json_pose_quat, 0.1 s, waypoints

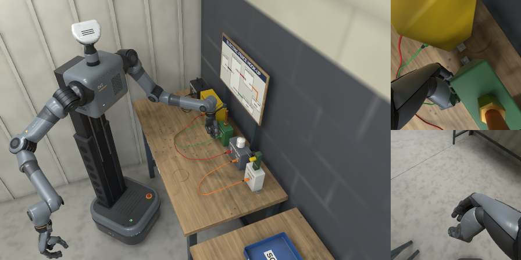R 310 -677 963, 47 33 -82, -30 -81 -50, 23, tips 17 27 123, 25 66 125, 6 67 124, -13 40 67. L 598 324 925, 59 -49 -64, 54 -35 76, 7, tips 14 -36 122, 25 -61 125, 6 -59 124, -13 -42 59. Base. Camera 1121 -970 2246, -34 65 -68, 89 45 -1
{"right": {"position": [0.310, -0.677, 0.963], "rotation": [0.222, -0.930, 0.210, -0.203], "gripper": 0.023, "thumb": [0.017, 0.027, 0.123], "index": [0.025, 0.066, 0.125], "middle": [0.006, 0.067, 0.124], "ring": [-0.013, 0.040, 0.067]}, "left": {"position": [0.598, 0.324, 0.925], "rotation": [0.389, 0.806, 0.414, 0.165], "gripper": 0.007, "thumb": [0.014, -0.036, 0.122], "index": [0.025, -0.061, 0.125], "middle": [0.006, -0.059, 0.124], "ring": [-0.013, -0.042, 0.059]}, "base": [0.000, 0.000, 0.000]}

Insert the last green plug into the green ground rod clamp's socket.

{"right": {"position": [0.309, -0.679, 0.963], "gripper": 0.024, "thumb": [0.016, 0.026, 0.123], "index": [0.026, 0.066, 0.125], "ring": [-0.013, 0.041, 0.066]}, "left": {"position": [0.598, 0.325, 0.925], "rotation": [0.386, 0.807, 0.414, 0.169], "gripper": 0.009, "thumb": [0.014, -0.035, 0.122], "index": [0.025, -0.063, 0.125], "middle": [0.006, -0.061, 0.124], "ring": [-0.013, -0.041, 0.060]}, "base": [0.000, 0.000, -0.001]}
